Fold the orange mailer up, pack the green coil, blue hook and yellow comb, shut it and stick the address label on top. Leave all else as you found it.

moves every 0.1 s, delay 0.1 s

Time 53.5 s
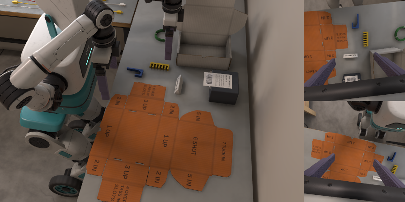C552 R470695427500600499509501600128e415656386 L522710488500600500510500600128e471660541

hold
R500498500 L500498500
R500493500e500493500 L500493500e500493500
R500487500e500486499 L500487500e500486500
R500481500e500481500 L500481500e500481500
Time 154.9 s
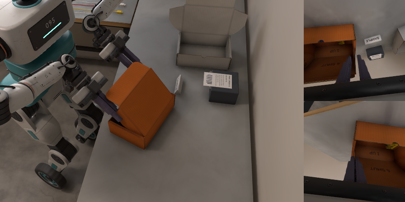C552 R479729416570560461550498587002e401664378 L497723467572561467542499591020e493655543

L511484524523512504500e492482535
L503477509523526500500e489481532
L497473501522532498500
L496472498522533497527
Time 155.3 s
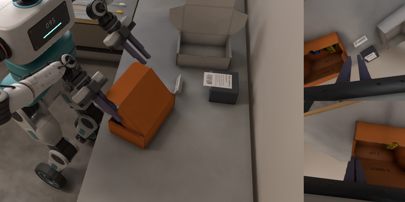C552 R479729416570560461550498587002e401664378 L500714476563574477562469572020e488646560

L496475496522533497500
L494479490522533497500
L489485475522533496500
L484492460523534496500e497486460
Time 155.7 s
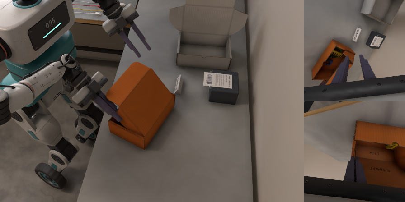C552 R479729416570560461550498587002e401664378 L498705474555579472583452527045e486643563

L482498452523534497500e496488449
L483501452520531497500e495494448
L490510467513521498500
L499516484505509499500
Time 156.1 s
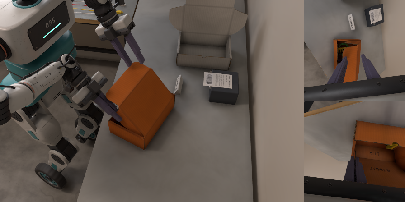C552 R479729416570560461550498587002e401664378 L490703453544586476578449463047e484639539

L503511495501503499500
L502504499
hold
hold
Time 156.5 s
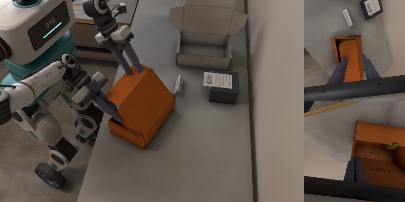C552 R479729415570560460550499586002e401664378 L490707451544587476576450458047e485641538

R500501500501500500518
hold
hold
hold
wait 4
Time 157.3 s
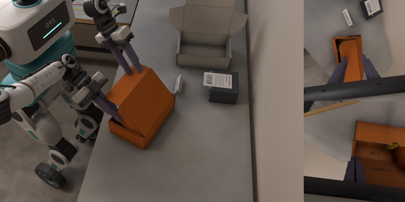C552 R479730415570560460550499586012e401665378 L490707451544587476576450458047e485641538

hold
hold
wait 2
R499498501
R493492505499503500500
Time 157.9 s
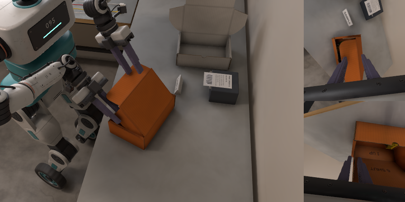C552 R479730416570560461550498586020e401664378 L490707451544587476576450458047e485641538

R487486508499506501500
R485483510498505501500
R484485506498504503500
R485495482503506513500
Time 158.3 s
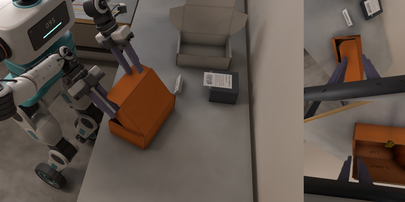C552 R473724419566560455556501583020e405660382 L490707451544586476576450459046e485641538

R490505459510506521500e459496478
R511512456521499520500
R533514465529493515480
R542514474529492510500
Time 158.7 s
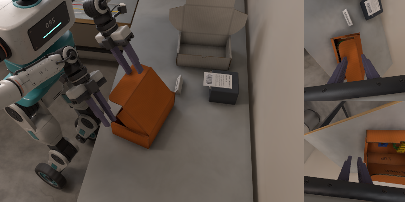C552 R474726404545584470557499582020e388664372 L490707451544586476576450458046e485641538

R542513482525492508500
R541513490522493507500
R541513499518494505500
R541515505515495505500
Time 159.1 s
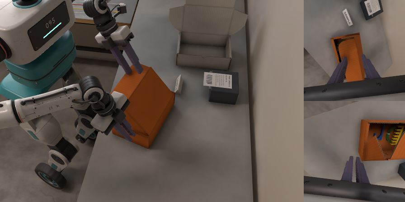C552 R490731397536593505550476583000e394670373 L490707451544587476576450458047e485641538

R541517516514495505500e549515529
R542519531512496504500
R539519544508497502500
R533519553504499501500
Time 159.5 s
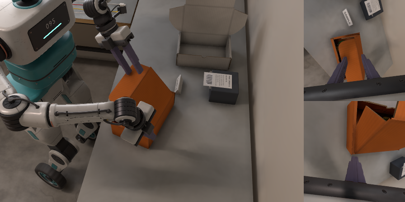C552 R509737404528592528547461580000e415677385 L490707451544587476576450458047e485641538

R523517552502500501500 L500506500500501500500
R512515544e515505518 L501518500500502500500
R505510529501499500500e506502508 L501527500500503500500
R501505513 L501529500
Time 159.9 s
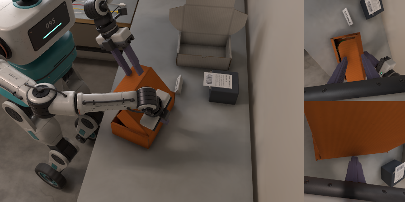C552 R519745427526591534546458578000e427682399 L490712451543587475575450457047e487644538

R500502503500500500500 L502527500
L503524499
L508524496
L508519495
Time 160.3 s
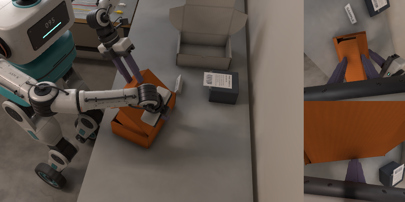C552 R520745428526591534546458578000e427682399 L491723451543587475574450456047e489648536

L508514495e502506496
L507512495e501504496
L505511497
L502512499
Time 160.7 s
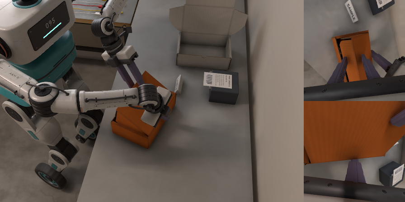C552 R520745428526591534546458578000e427682399 L493728450543587475575450456047e490650535

L499515501
L497516502
L495513504502500503510
L492508505506500509500
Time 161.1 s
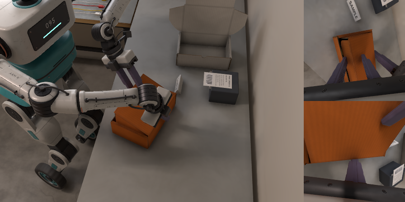C552 R520745428526591534546458578000e427682399 L492734450543586474574450456048e491653534

L491507505508500514500
L492509504510500516500
L495510503510500517500
L497511501510500517500
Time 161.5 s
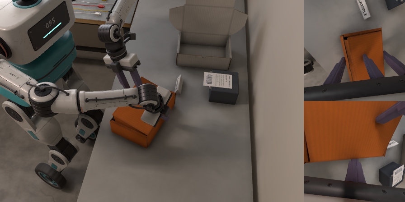C552 R519746428525591534546458578000e427682399 L489737452527595484582469452058e492656533

L499511501508500514500e501512489
L499509500505500509500
L499505500503500505500
L499503500
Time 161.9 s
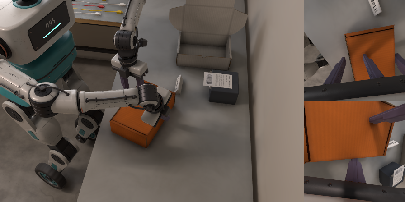C552 R519746428525591534546458578000e427682399 L488741453507600496586492450058e492661529

hold
hold
hold
hold
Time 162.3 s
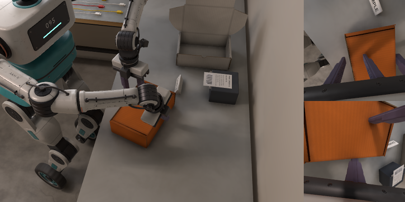C552 R519746428525591534546458578000e427682399 L488741453506600496586493450058e492662529

R500501499
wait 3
R501479496500498499500 L510488503500498497480
R500460492499494497500 L522475506499495492500
R491466491496484493500 L537476509497490485500
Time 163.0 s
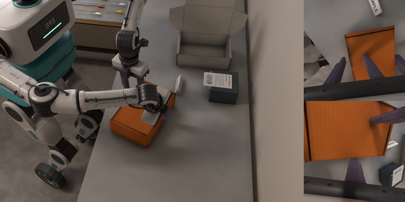C552 R519743428526590534545458579000e427681399 L490739453508600497587492451058e492661529

R481485492494474489500 L550488513496487480500e498484514
R477495491494470488500 L556494515495486478500e498486513
R475496491494469488500 L556495515495486477500
R473496491494470487500e474501475 L555497516495486477500
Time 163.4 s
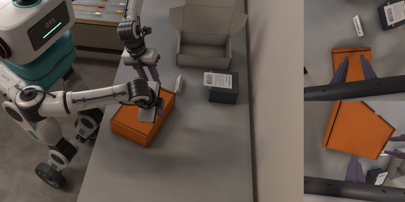C552 R513733423527589536509460591000e420678390 L510732458535594495588465468038e491654535

R473496491494470487500 L555501516495486477500
R474496491494469488500 L554505515496486476500
R474496491494469488500 L552509516496486476500
R473496490494470488500 L551510516495486477500
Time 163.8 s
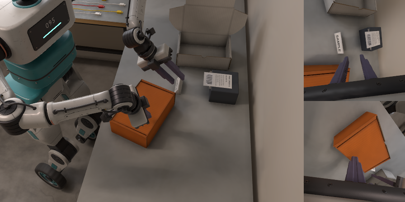C552 R501731419527588540459473587000e409679380 L534733466566575500575434490038e492654536

R473496490494470487500 L547508515495487479500e505526487
R473496491494469487500e478502488 L529505509497492486500e504521492
R475497492494471489500 Le502510497
R485498495496483493500
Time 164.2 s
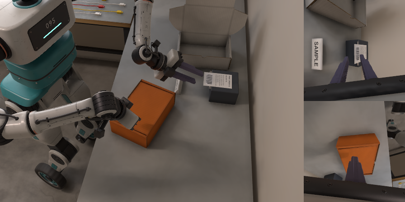C552 R487729415525586544417495556000e396681373 L554736472584553509552415506038e494664531

hold
R500500500500499500500
hold
R500500500
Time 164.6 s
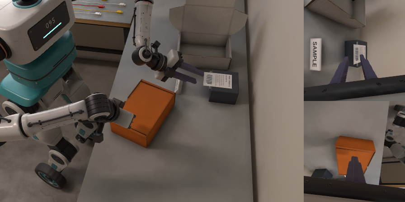C552 R485728414524586544412500547000e395682373 L553736472585553509552415506038e494664531

L501501500
L508503502
L515504503
L517504503500499500500e503510504
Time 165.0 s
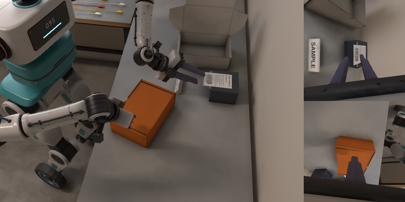C552 R485728414524586544412500547000e395682373 L557737472584553509552415506038e494665531

L516504503e504513506
L510503502e503510505
hold
hold
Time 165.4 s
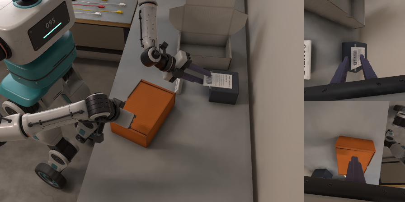C552 R485728414524586544412500547000e395682373 L561738473584553510553415507038e495669533

L500499500500500500462
hold
hold
hold
hold
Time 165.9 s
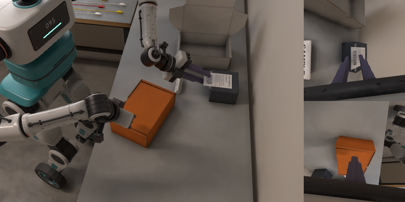C552 R485728414524586544412500547000e395682373 L561738473584553510553415506010e495669533

hold
hold
hold
hold
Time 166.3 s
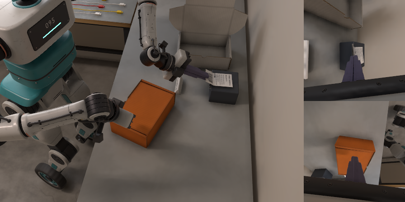C552 R485728414524586544412500547000e395682373 L561736473586551510550414507000e495669533

L498495500
L498481500
L498468499
L494467497500502501500
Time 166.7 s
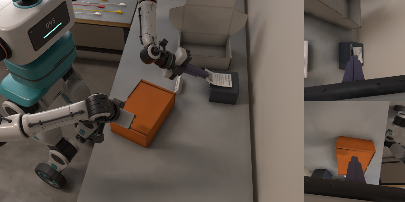C552 R485728414524586544412500547000e395682373 L561730473585552510552415506000e495664535

L488475490502512502500e497480516
L481484484503523503500e498481527
L474490479503528503500e499486532
L470494477504530504500e498490531
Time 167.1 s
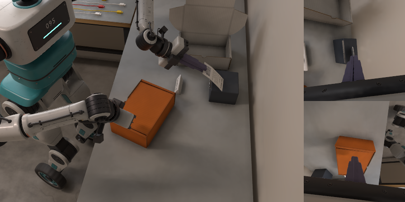C552 R485728414524586544412500547000e395682373 L554720468583555491554417491000e494657545

L468496476504531504500e497493530
L467496476504532504500e497495529
L466496476504532504500e496495525
L466496477504531504500e495494520
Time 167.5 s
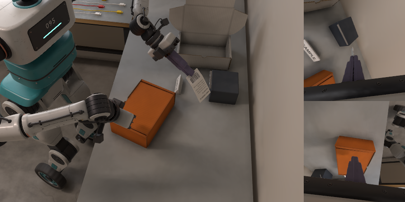C552 R485728414524586544412500547000e395682373 L542719458570560462549421464000e493654555

L465497478504531504500e495494515
L464496479504531504500
L466496481504530503500
L467496481503529503500
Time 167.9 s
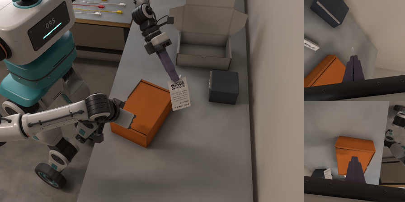C552 R485728414524586544412500547000e395682373 L526717448542567439530426440000e491652562

L466495481503530503500e509520498
L464496482504531504500e513530493
L463497483504532504500e511527484
L463497484504532503500
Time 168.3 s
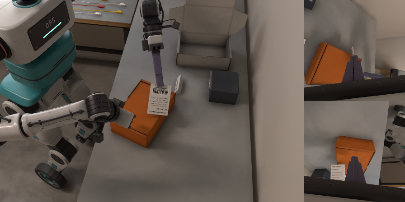C552 R485728414524586544412500547000e395682373 L509714439504573431500431427000e495661558

L474505492502522502500
L491518502
L501524511
R501500501 L504523516500500500500
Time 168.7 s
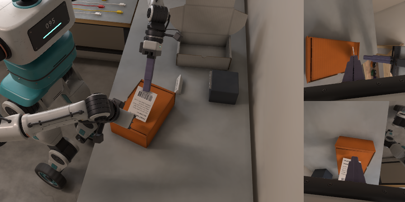C552 R485728414524586544412500547000e395682373 L500717437485574435483433428000e496666555

R510497515 L504522517e500508514
R522494532 L504523517e499507515
R526501539 L504524515
R523513536 L503525512500500500513
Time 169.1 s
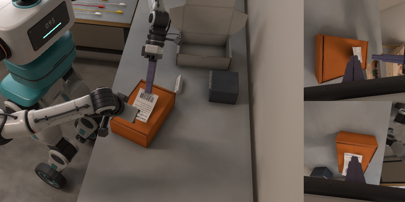C552 R491727423524586544412500547000e404681377 L502729445485574435483433428000e496672562

R514521522 L501517506
R504523508 L500506502
R500519500
R500514499e499502499
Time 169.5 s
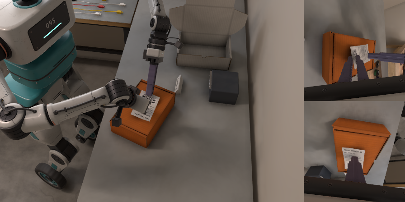C552 R496736431523587544412500547000e408686380 L503735447485574434483433428013e496675564

R500509500e499499499
R500507500e500503500 L501500500
R500507500
hold
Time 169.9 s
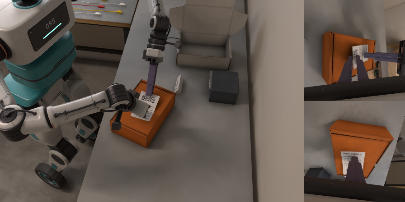C552 R496738431524586545412500547000e408685380 L503734447485574434483433428013e496674564

hold
hold
hold
hold
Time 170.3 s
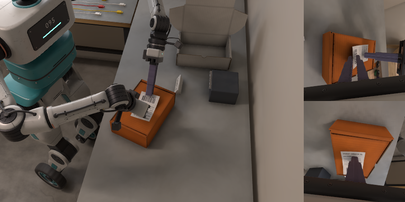C552 R496738431524586545412501547000e408686380 L503735447485574435483433428013e496675564

hold
hold
L502500500
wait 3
R500508500 L503500509
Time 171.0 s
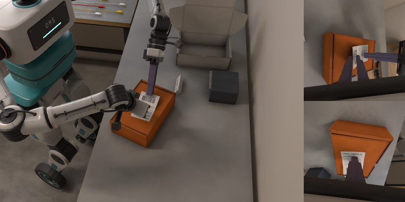C552 R496738431524586545412501547000e408686380 L503734447485574435483433428013e496675564

R500510500 L505499519
L506498523
R500509500 L506494523500501500540
R500504500 L507480525500501501540e492492522
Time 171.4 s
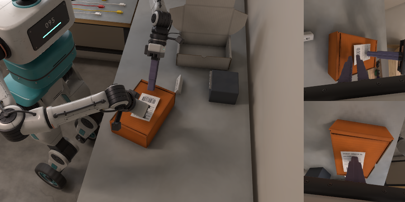C552 R496738431525586545412501547000e408686380 L505733455485574434483433428013e494676573

R501498503 L508466529500500501540
R507496517 L508467537501500500540
R512497530 L510473544501500500540
R509503523 L511476548500500500540
